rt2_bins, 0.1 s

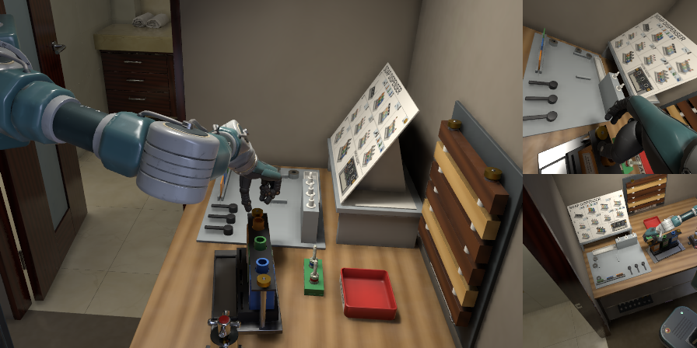R 547 -129 162, 1 0 -100, 94 35 1, 40, tips 15 20 124, 24 74 125, 6 74 125, -10 40 66, -21 39 59. Base. Camera 125 -987 750, 40 79 -47, 90 -44 2

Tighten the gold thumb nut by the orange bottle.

0 128 128 123 128 129 128 152 128 129 128 128 127 128 128 127 128 128 128 128 128 128 128 128 128 128
